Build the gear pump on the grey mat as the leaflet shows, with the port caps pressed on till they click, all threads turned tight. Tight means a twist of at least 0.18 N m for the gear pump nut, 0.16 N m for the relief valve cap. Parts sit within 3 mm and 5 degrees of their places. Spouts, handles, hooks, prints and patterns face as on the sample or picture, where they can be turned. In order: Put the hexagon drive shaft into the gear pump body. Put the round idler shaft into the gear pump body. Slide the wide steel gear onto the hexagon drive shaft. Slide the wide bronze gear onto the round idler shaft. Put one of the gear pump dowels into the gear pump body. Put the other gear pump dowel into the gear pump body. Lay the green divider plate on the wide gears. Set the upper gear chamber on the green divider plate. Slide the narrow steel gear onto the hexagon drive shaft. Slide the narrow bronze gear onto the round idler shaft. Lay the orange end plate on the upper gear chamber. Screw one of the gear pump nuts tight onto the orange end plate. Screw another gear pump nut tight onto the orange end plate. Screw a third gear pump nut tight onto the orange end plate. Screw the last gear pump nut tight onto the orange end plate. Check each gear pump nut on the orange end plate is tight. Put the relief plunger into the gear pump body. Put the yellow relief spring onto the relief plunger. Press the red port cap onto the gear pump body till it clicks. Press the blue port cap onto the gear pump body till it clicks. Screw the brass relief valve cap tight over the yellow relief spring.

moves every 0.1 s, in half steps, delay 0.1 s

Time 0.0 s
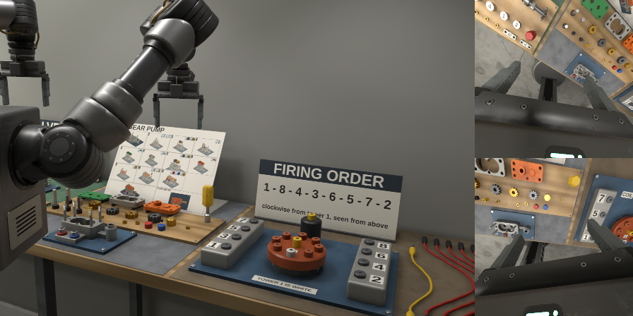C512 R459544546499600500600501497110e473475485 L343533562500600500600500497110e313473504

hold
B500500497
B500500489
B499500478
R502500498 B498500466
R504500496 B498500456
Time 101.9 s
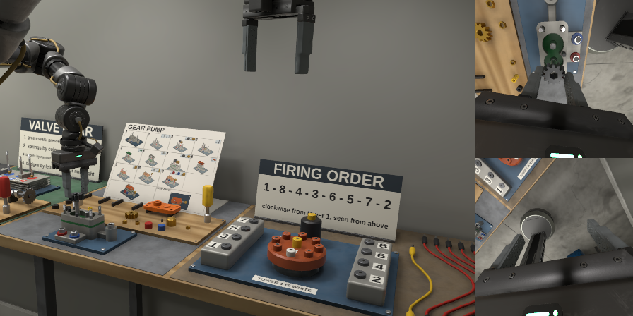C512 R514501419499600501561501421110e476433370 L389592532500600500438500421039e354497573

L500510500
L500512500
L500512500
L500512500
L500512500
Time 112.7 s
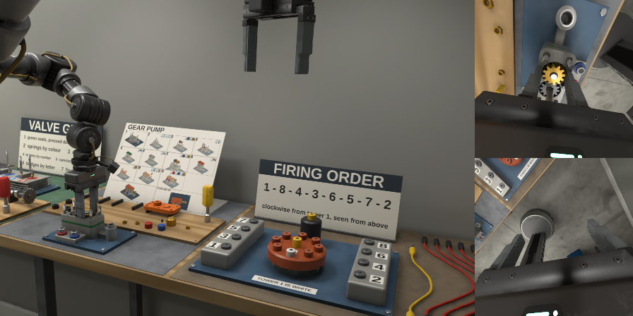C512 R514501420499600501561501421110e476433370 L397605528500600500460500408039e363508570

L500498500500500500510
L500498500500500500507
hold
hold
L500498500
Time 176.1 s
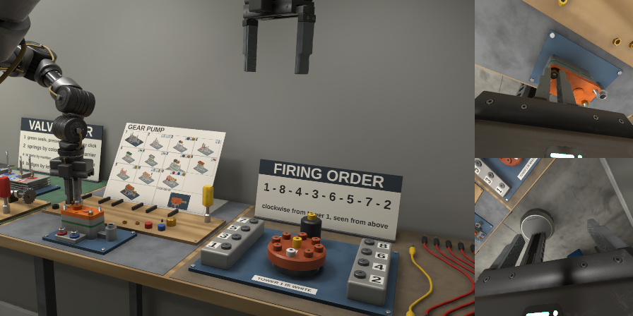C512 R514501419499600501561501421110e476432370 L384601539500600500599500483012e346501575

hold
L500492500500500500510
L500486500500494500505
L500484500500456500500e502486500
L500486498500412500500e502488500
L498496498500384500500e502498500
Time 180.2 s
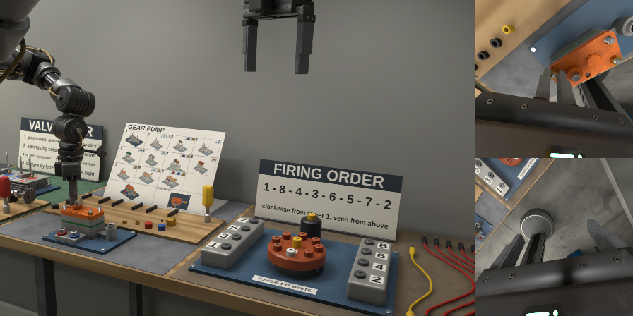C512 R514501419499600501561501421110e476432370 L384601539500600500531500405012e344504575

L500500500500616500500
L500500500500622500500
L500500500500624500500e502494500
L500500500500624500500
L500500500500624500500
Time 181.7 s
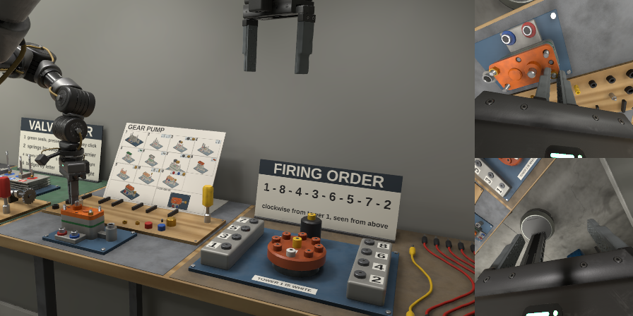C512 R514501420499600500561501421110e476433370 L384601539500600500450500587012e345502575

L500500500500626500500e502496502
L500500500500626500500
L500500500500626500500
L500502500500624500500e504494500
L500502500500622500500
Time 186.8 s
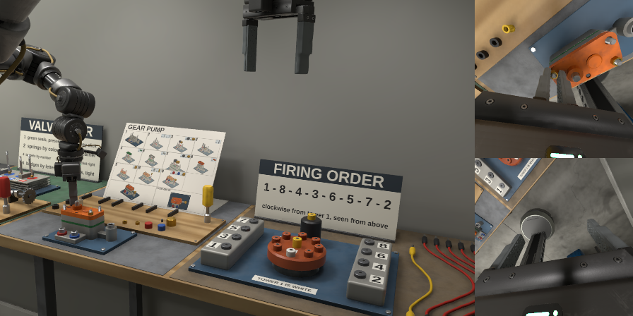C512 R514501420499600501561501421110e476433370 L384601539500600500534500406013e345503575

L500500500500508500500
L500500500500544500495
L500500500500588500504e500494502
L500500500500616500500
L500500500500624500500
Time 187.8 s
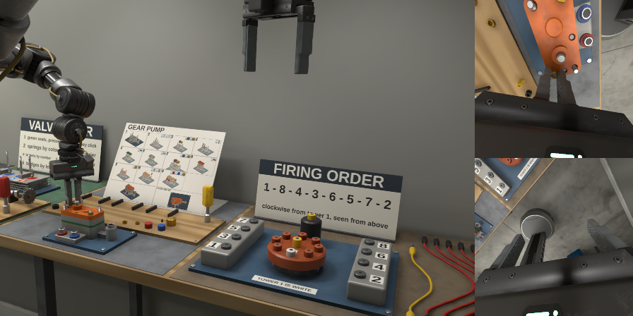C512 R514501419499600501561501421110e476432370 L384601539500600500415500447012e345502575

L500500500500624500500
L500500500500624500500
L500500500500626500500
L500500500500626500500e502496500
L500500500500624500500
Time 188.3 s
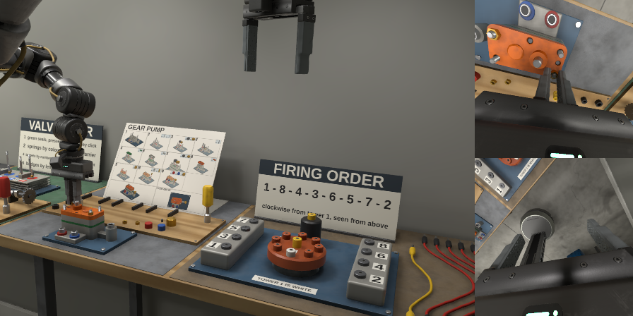C512 R514501420499600500561501421110e476433370 L384601539500600500410500543012e346502575

L500500500500624500500
L500500500500624500500e502494500
L500500500500626500500
L500500500500626500500
L500500500500626500500e502494500
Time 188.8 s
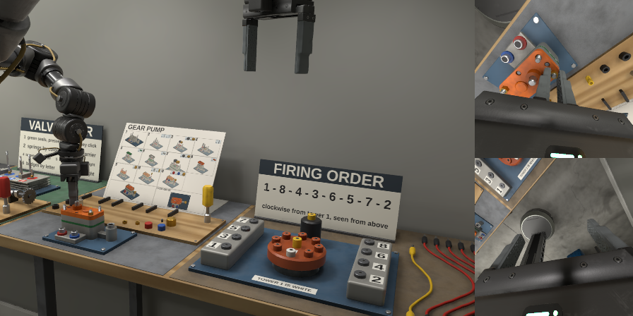C512 R514501420499600501561501421110e476432370 L384601539500600500488500599012e347501575

L500500500500624500500
L500500500500624500500
L500500500500626500500
L500500500500626500500e504494500
L500500500500624500500
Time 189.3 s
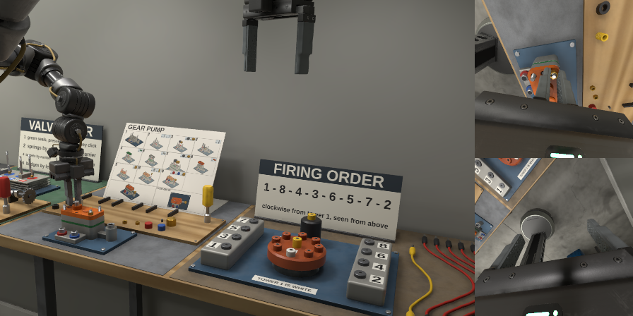C512 R514501419499600501561501421110e476432370 L384601539500600500571500570012e347500575

L500500500500624500500
L500500500500618500500
L500500500500582500500
hold
hold
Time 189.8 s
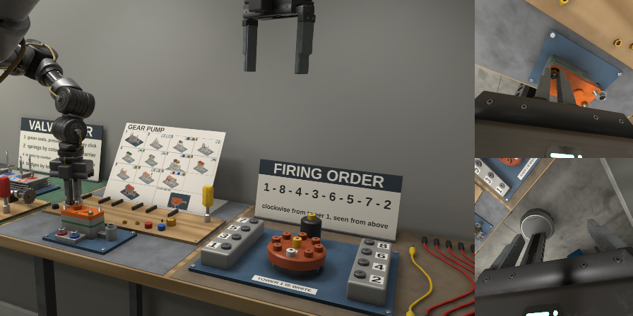C512 R514501420499600501561501421110e476432370 L384601539500600500599500483012e347499575

hold
L500490500500500500510
L500480500500492500505e504478498
L500478500500456500500
L500484500500414500500
L498498498500384502500
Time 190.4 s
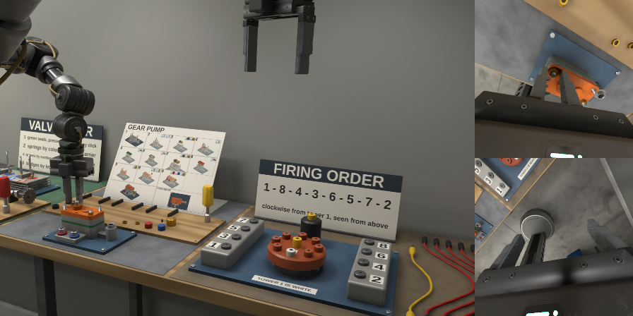C512 R514501420499600500561501421110e476433370 L384600539500600500599500486022e347497575

L500500500500376500500
Re502500500 L500502500500374500500e502500500
L500502502500374500500
L500500500500374500500
L498498498500376500500
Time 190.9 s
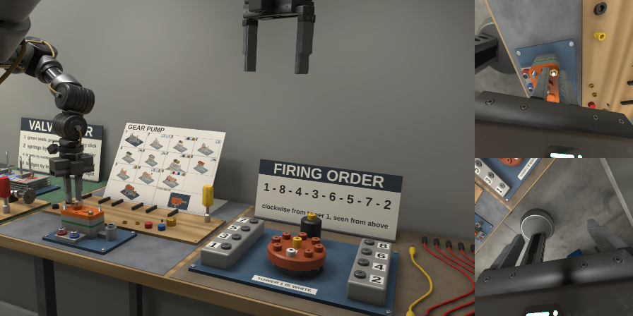C512 R514501420499600500561501421110e476433370 L384599539500600500564500577017e347497575

L498498498500376500500e500502500
L500500500500376500500
L500500500500374500500
L500500500500374500500e502502500
L500500500500374500500
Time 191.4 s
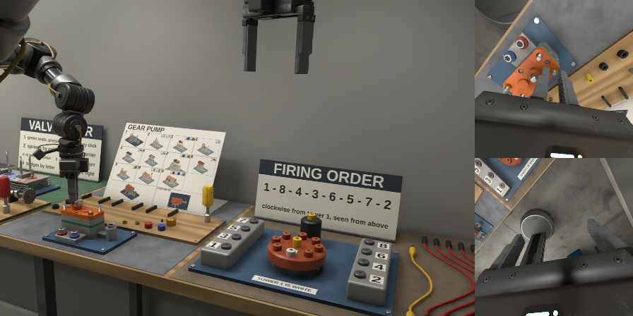C512 R514501420499600501561501421110e476432370 L384599539500600500470500595017e346499575

L500500500500376500500
L500500500500374500500
L500500500500376500500e502500498
L500500500500376500500
L500500500500376500500
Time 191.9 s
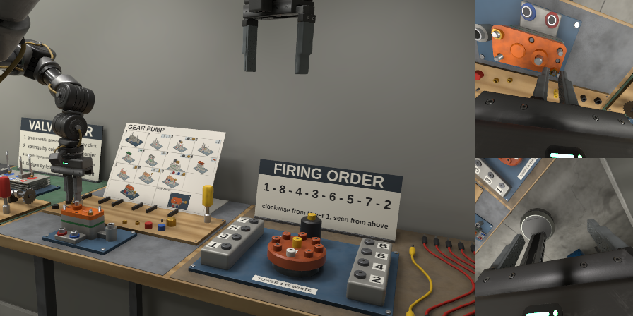C512 R514501419499600501561501421110e476433370 L384599539500600500403500525017e345499575

L500500500500374500500
L500500500500376500500e502500500
L498500500500376500500
L500498500500376500500
L500500498500376500500
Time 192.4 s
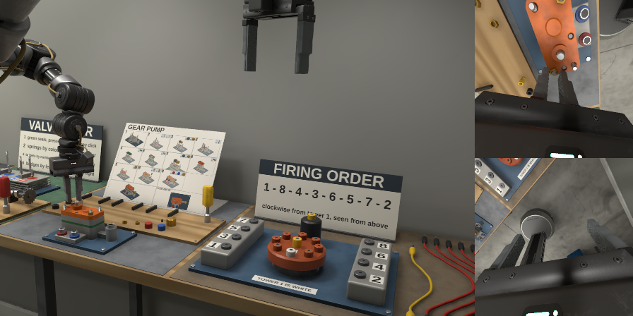C512 R514501420499600501561501421110e476432370 L384599539500600500421500439017e345499575

L500500500500374500500e502500500
L500500500500374500500
L500500500500384500500
L500510500500420500500
L500518500
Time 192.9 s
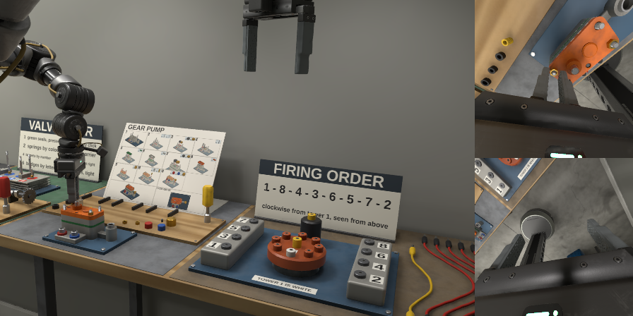C512 R514501420499600501561501421110e476432370 L384599539500600500518500402017e345500575

L500516500
L500508500
L500502500500500500500
L500500500500500500491
hold
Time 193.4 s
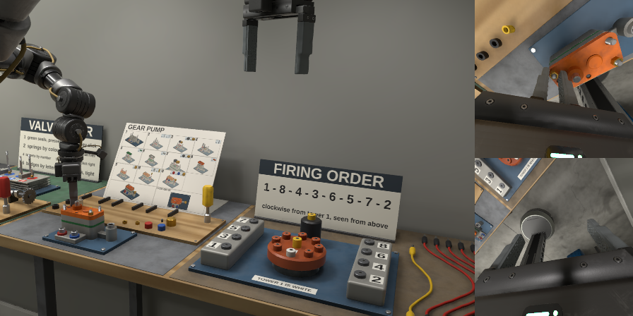C512 R514501420499600501561501421110e476432370 L384601539500600500534500406017e345503575

hold
hold
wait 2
L500500500500506500495
L500500500500544500504
L500500500500586500500e502492502
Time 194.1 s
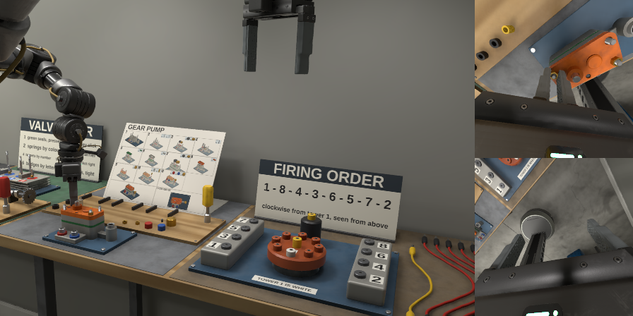C512 R514501419499600501561501421110e476432370 L384601539500600500533500406012e345503575

L500500500500616500500
L498500500500624500500
L498500500500624500500
L500500500500624500500e502494502
L500500500500624500500
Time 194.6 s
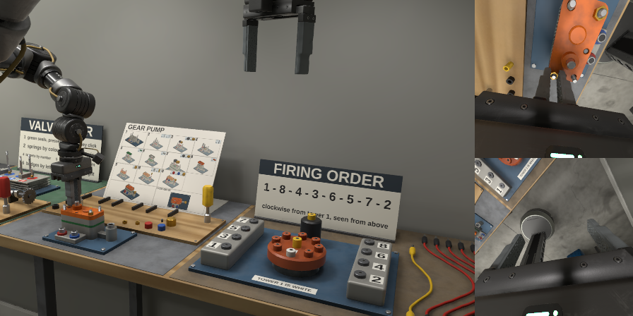C512 R514501419499600501561501421110e476433370 L384601539500600500451500413012e345502575

L500500500500626500500
L500500500500624500500e504494500
L500500500500624500500
L500500502500624500500
L500500502500624500500e504494500
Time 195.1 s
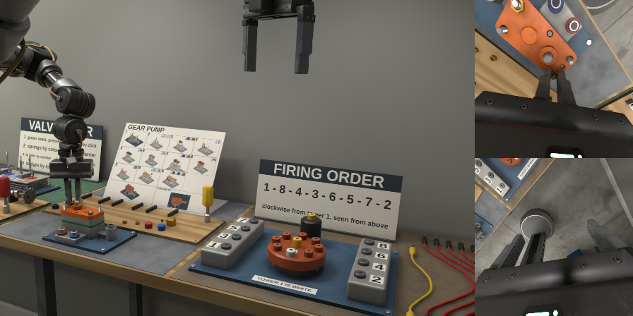C512 R514501420499600501561501421110e476433370 L384601539500600500400500495012e346501575

L500500502500626500500
L500500502500626500500
L500500500500624498500
L500500500500624498500e502494500
L500500500500626498500
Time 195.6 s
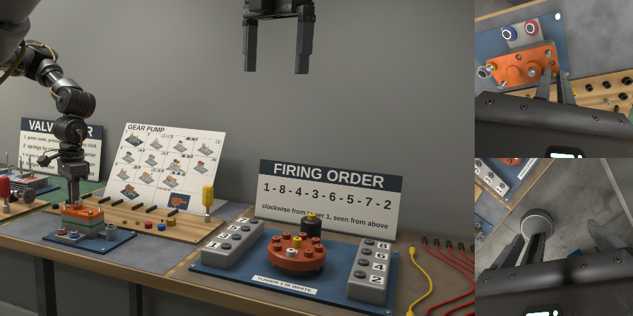C512 R514501419499600501561501421110e476433370 L384601539499600500442500581012e347500575

L500500500500626500500
L500500500500624500500
L502500500500624500500e506496500
L502500500500624500500e498506502
L500500500500624500500
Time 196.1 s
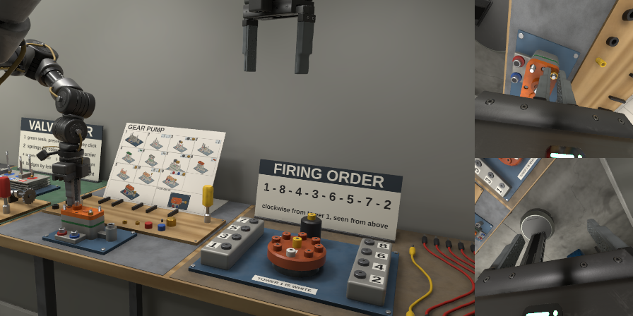C512 R514501420499600500561501421110e476433370 L384601539500600500538500593012e347499575

L500500500500624500500
L500500500500626500500
L500500500500626500500
L500500500500618500500
L500500500500580500500
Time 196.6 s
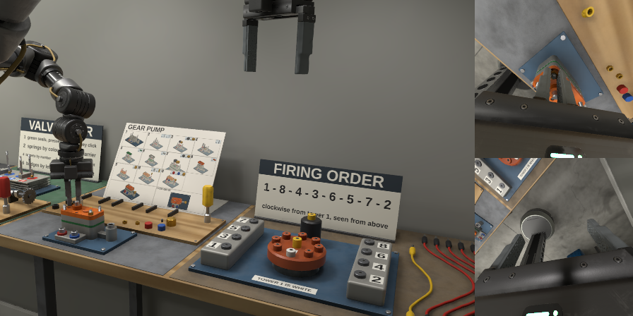C512 R514501420499600501561501421110e476433370 L384602539500600500598500518012e347501575

L500500498500538500500
hold
hold
L500490500500500500510
L500480500500492500505
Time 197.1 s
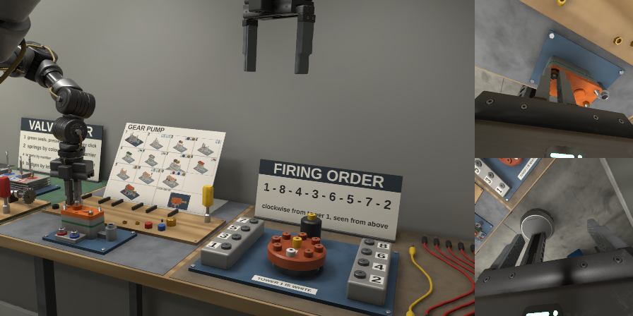C512 R514501420499600500561501421110e476433370 L384602539500600500598500482012e347501575

Re500500500 L500478500500454500500e498480500
Re500500498 L500484498500412500500e500486500
L498498498500386500500e502496498
L500500500500378500500
L500502502500374500500
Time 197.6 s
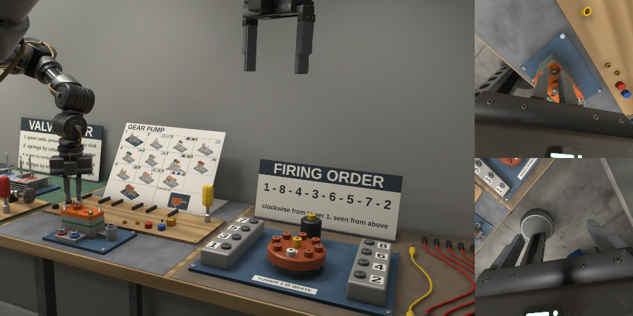C512 R514501419499600501561501421110e476433370 L384599539500600500593500536017e346498575

L500502500500374500500
Re500502500 L500500500500376500500e498502500
L500498500500378500500
L500498500500376500500
L500500498500374500500e500502502
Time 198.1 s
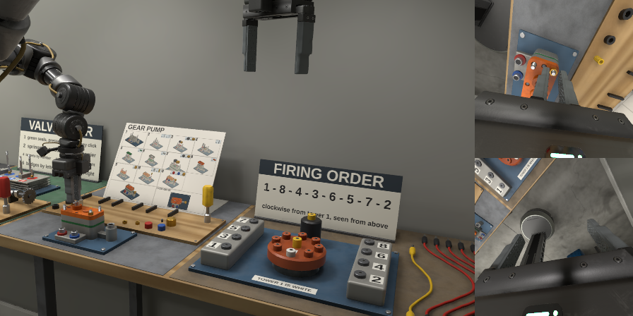C512 R514501419499600501561501421110e477433370 L384599539500600500519500598017e346499575

L500500500500374500500
L500500500502376500500
L500500500502376500500
L498500498500374500500e500502500
L500500500500374500500
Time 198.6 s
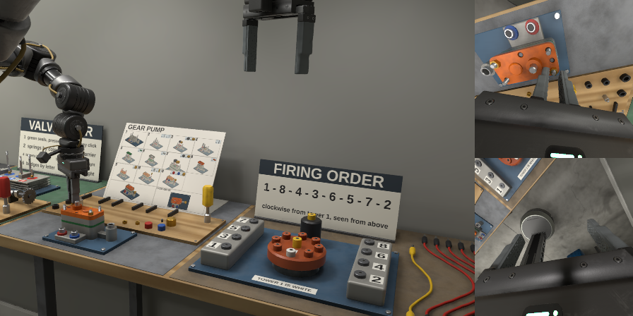C512 R514501420499600501561501421110e476433370 L384599539500600500427500569017e345500575

L500498500500376500500
L500498500500376500500e500498502
L500500500500376500500
L500500500500376500500
L500500498500376500500
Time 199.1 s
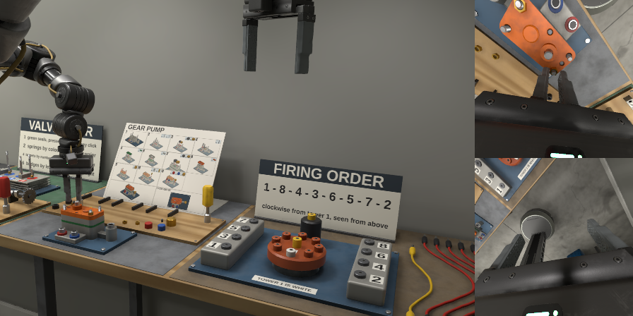C512 R514501420499600501561501421110e476433370 L384599539500600500403500475017e345500575

L500500500500376500500e498502502
L498500500500374500500
L500500500500374500500
L498500500500374500500e498500502
L500500500500376500500
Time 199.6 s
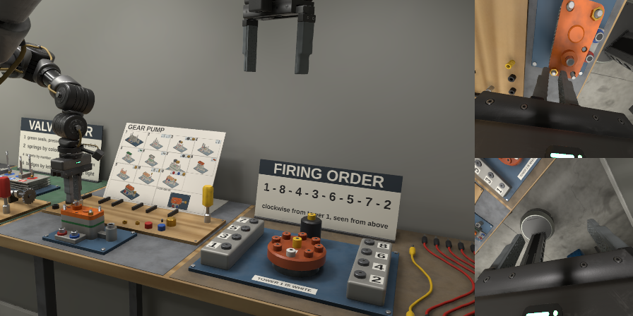C512 R514501420499600501561501421110e476433370 L384599539500600500460500408017e344502575

L500502500500384500500
L500512500500422500500
L500520500500462500500
L500516500
hold
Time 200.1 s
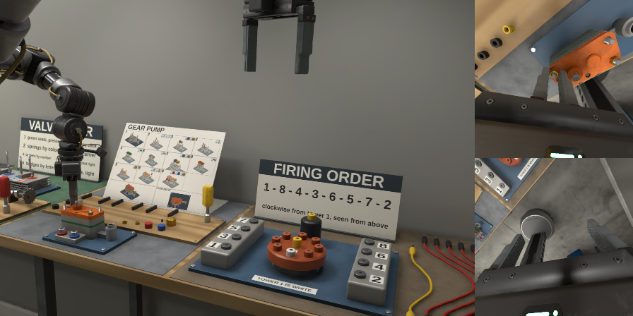C512 R514501419499600501561501421110e476433370 L384601539500600500534500406017e344503575

hold
L500500500500500500491
hold
hold
hold
L500500500500508500494
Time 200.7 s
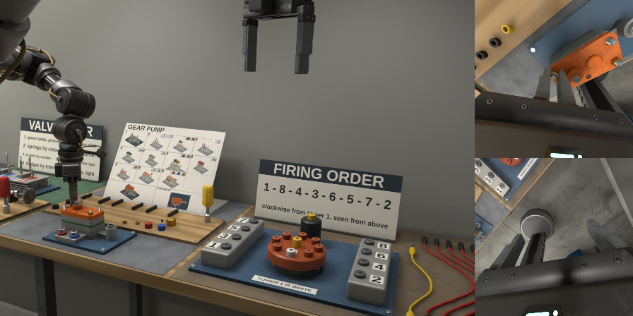C512 R514501419499600501561501421110e476433370 L384602539500600500534500406012e344504575

L500500500500546500494
L500502500500588500500e504492500
L500502500500618500500
L500502500500624500500
L500502500500626500500
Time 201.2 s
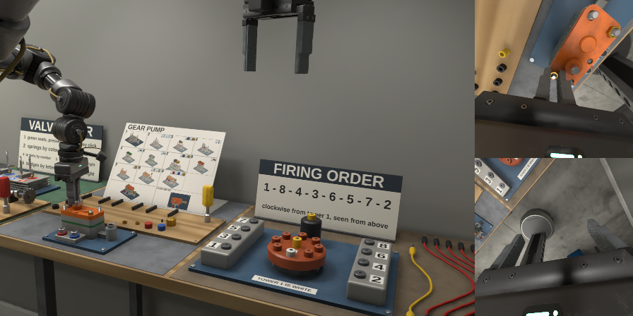C512 R514501419499600501561501421110e476433370 L384602539500600500489500401012e345503575

L500502500500628500500e504494500
L500502500500626500500
L500502500500626500500
L500502500500626500500
L500502500500628500500
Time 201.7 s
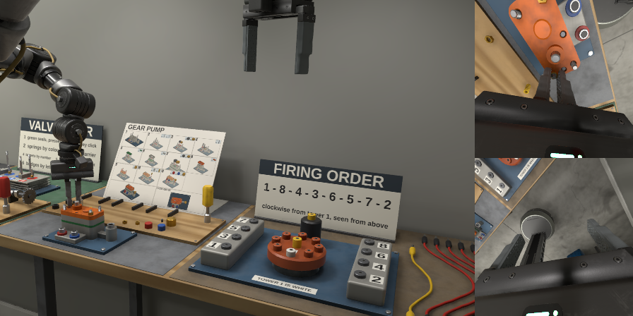C512 R514501419499600501561501421110e476433370 L384602539500600500406500466012e345502575

L500502500500626500500e504492502
L500502500500626500500
L500502500500628500500
L500502500500628500500
L500502500500626500500e504494502
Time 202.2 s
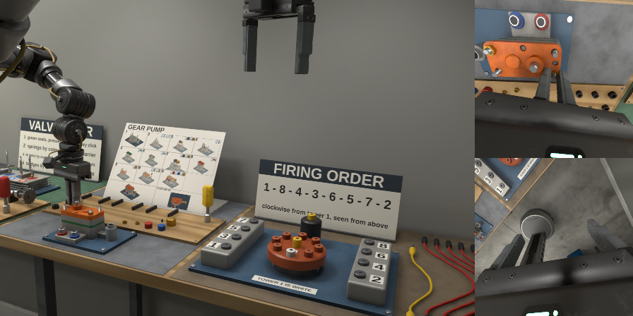C512 R514501419499600501561501421110e476433370 L384602539500600500422500563012e346502575

L500502500500626500500
L500502500500626500500
L500502500500618500500
L500502500500580500500
L500502500500538500500
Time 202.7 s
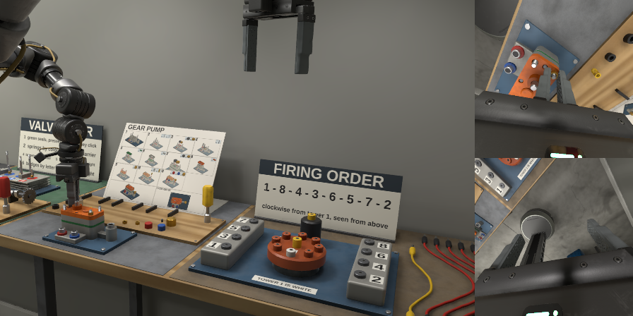C512 R514501419499600501561501421110e476433370 L384602539500600500502500600012e347501575

hold
hold
hold
L500502500500512500500
L500502500500526500500
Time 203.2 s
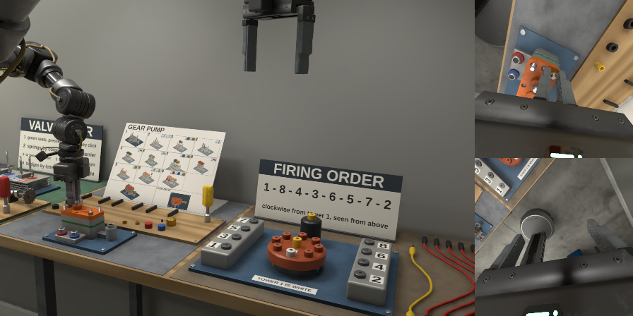C512 R514501419499600501561501421110e476433370 L384602539500600500519500598012e346501575

L500502500500534500500
L500502500500536500500e506492500
L500502500500536500500
L500502500500536500500
L500502500500536500500
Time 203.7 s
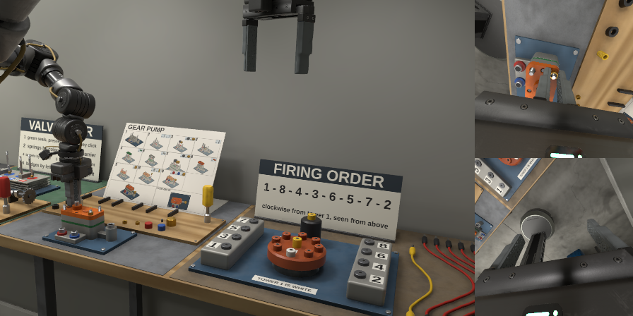C512 R514501419499600501561501421110e476433370 L384602539500600500545500589012e347500575

L500502500500536500500
L500500500500530500500
L500500500500522500500
L500500500500516500500
L500500500500514500500
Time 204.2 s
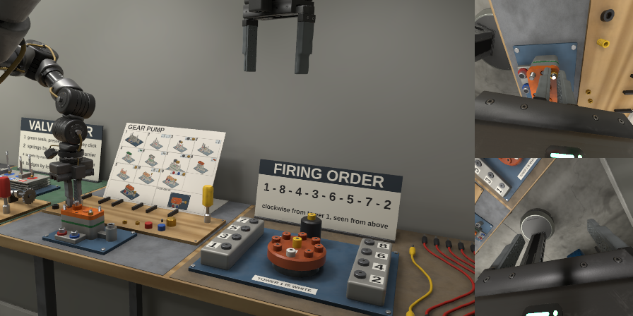C512 R514501419499600501561501421110e476433370 L384602539500600500563500578012e347500575

L500500500500514500500
L500500500500512500500
L500500500500510500500
hold
hold
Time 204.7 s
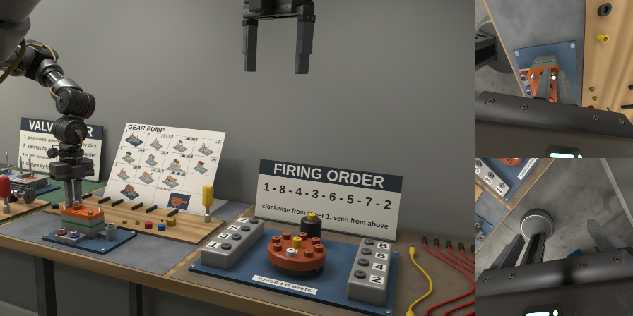C512 R514501420499600501561501421110e476433370 L384602539500600500570500572013e347500575

hold
L500500500500500500510
L500500500500500500504
hold
hold
hold
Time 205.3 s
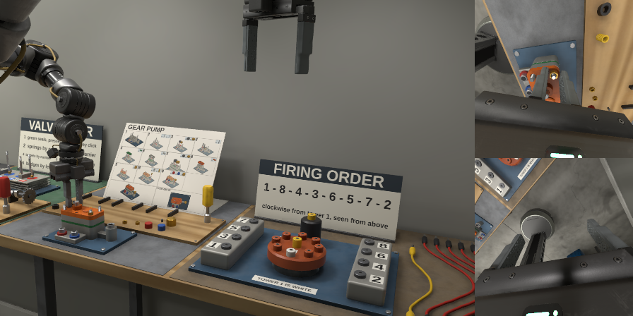C512 R514501420499600501561501421110e476433370 L384602539500600500570500572017e347500575

hold
L500494500
L500480500
L504464500500496500500
L512452503500488500500
L527456508500472500510
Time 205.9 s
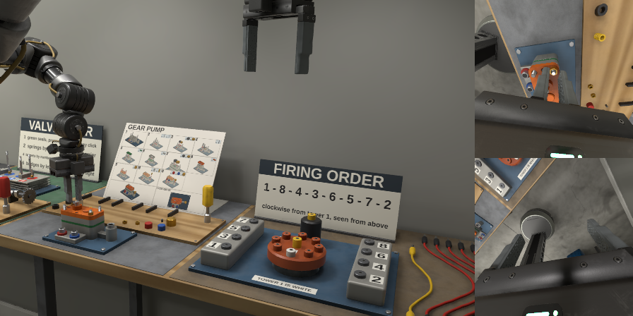C512 R514501420499600500561501421110e476433370 L384598539500600500569500572017e347498575

L545468512500454500500
L561490515500438500500
L573506518500428500500e555498486
L577520520500422500500
L576528522500420500500
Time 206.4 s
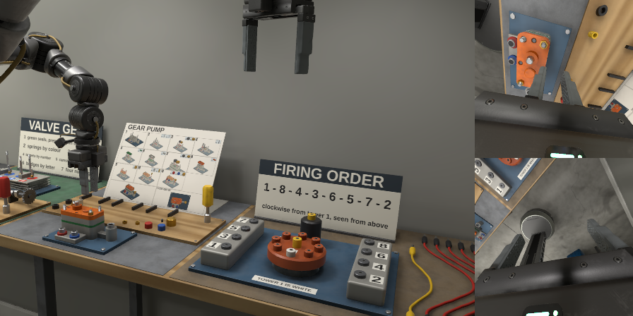C512 R514501420499600500561501421110e476433370 L397593542500600500532500595027e353494573

L577534520500418500500
L579540520500420498500
L579546518502420498500
L577550520502422498500
L571552518502426500500
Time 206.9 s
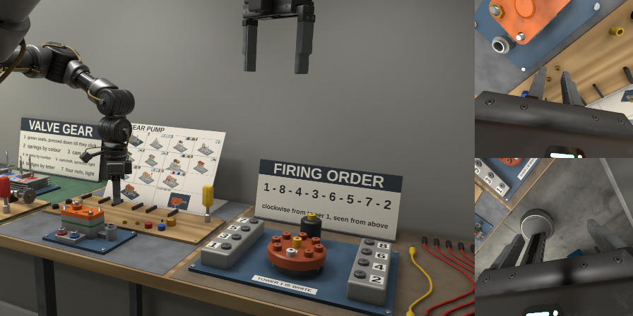C512 R514501420499600501561501421110e476433370 L413601546500600500474500597027e366501569

L561550517500434500500
L547546512500450498500
L531536509500468498500
L516524505502482498500
L506512502
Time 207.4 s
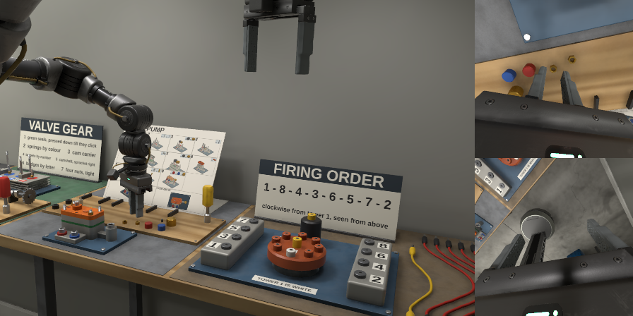C512 R514501420499600501561501421110e476433370 L427613550500600500431500573027e376511564

hold
hold
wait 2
L498512500
L498522498
L498530498
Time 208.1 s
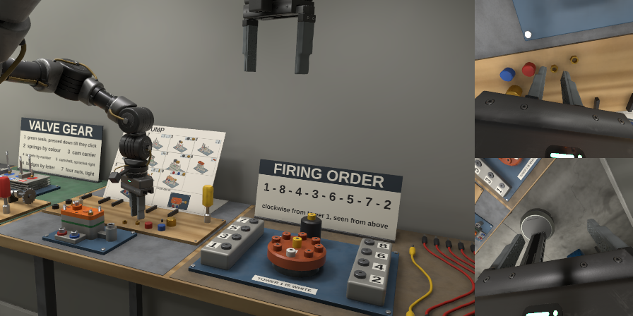C512 R514501420499600501561501421110e476433370 L427614550500600501430500571027e377513563

L500524498
L500514500
hold
hold
L498500500500500500473
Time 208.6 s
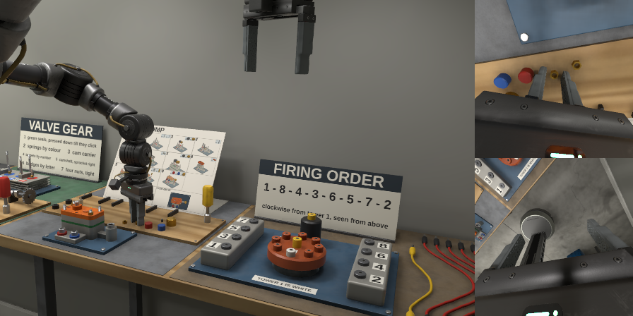C512 R514501420499600501561501421110e476433370 L427619550500600501430500571027e377516562

hold
hold
hold
hold
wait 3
L500486498500496500500e502486502
